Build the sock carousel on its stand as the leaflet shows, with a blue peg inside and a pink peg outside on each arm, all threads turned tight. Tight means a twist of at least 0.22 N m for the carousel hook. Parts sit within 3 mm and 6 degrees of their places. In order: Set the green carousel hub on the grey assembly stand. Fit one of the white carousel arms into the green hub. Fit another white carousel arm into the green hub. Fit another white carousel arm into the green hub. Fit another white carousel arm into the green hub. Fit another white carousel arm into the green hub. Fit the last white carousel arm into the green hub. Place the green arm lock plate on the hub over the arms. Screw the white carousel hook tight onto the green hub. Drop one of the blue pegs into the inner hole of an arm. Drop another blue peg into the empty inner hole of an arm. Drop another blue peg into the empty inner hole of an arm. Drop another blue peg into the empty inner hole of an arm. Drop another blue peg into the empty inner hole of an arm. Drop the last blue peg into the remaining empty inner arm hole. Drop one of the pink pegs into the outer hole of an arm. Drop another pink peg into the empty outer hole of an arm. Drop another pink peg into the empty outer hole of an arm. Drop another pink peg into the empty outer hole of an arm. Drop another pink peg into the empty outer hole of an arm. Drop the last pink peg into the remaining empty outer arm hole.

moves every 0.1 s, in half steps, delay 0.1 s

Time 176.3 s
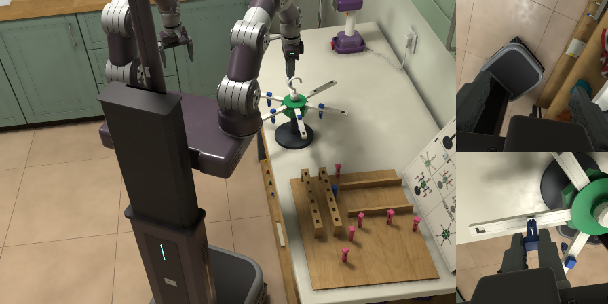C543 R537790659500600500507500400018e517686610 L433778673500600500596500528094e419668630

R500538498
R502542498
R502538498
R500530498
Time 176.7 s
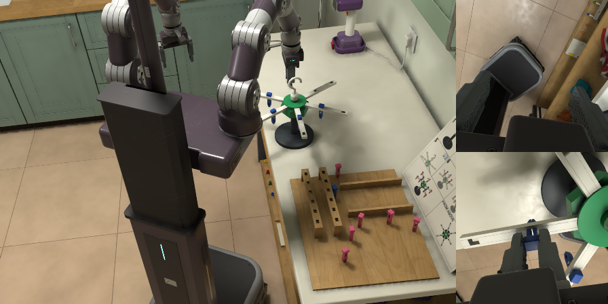C543 R538798659500600500507500400018e518692613 L433778673500600500596500528094e419668629

R498520498
R498510498
hold
hold
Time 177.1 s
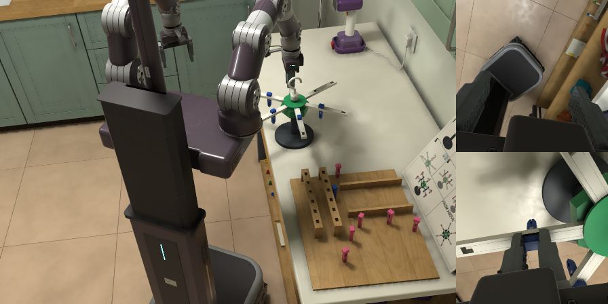C543 R538801659500600500507500400018e518693613 L433778673500600500596500528094e419668629

R500498498500500500513
hold
hold
hold
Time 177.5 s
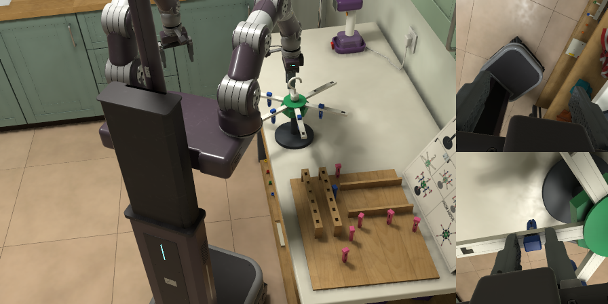C543 R538801659500600500507500400031e518693613 L433778673500600500596500528094e419668629

R498494498
R500476498
R508458492500502500495
R541454476500510500500
R575460456500520500500
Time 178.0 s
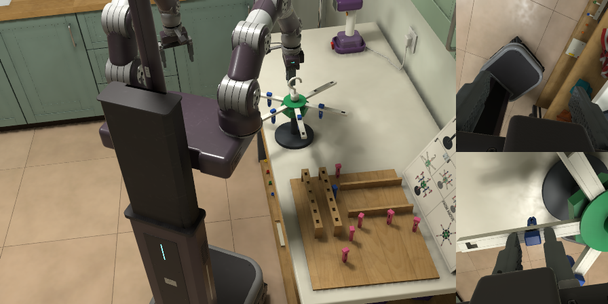C543 R539795658500600500506500400026e520689610 L433778673500600500596500528094e419668629

R600472440500526500500
R608482428500530500500
R607496418500534500500
R601504412500536500500
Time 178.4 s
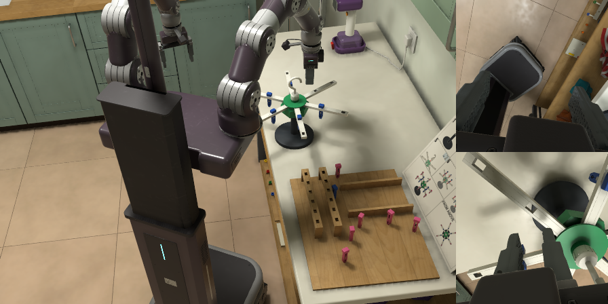C543 R560790645500600501486501401026e531686601 L433778673500600500596500528094e419668630

R592510401498538500500
R582510392498540498500
R569510384498542498500
R553512377498544498500
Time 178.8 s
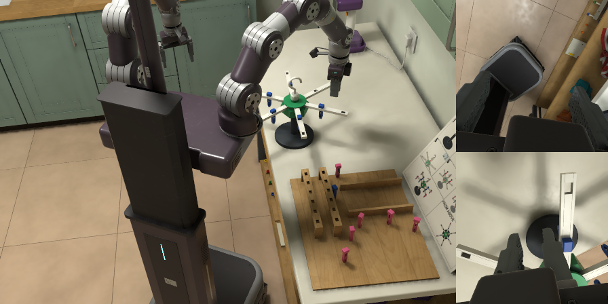C543 R579792624500600501459501409026e542686590 L433778673500600500596500528094e419668630

R533518372498544500500
R517524371498542500500
R499536372498540498500
R485546375498538498500
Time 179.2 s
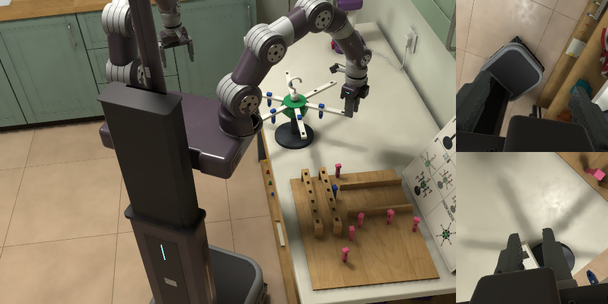C543 R586797598499600501433500425026e547685576 L434778673500600500596500528094e419668630

R471550378498536500500
R459550379498536500500
R449548383498534500500
R442548387498530498500
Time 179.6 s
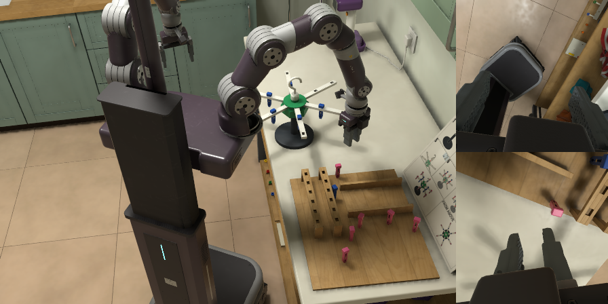C543 R580808573500600501416500446026e551688563 L434778673500600500596500528094e419668630

R440548396498528500500
R441546411498524500500
R454538433498518500500
R468528456498512500500
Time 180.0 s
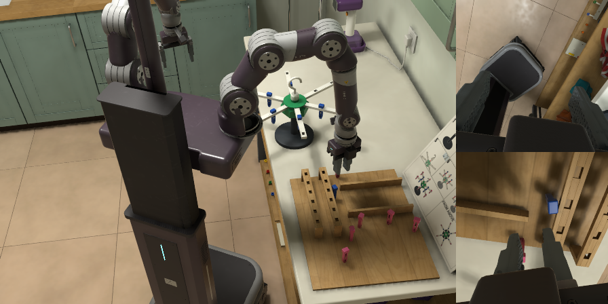C543 R569818553500600501407500462026e553693551 L434778673500600500596500528094e419668630

R481514479
hold
hold
hold
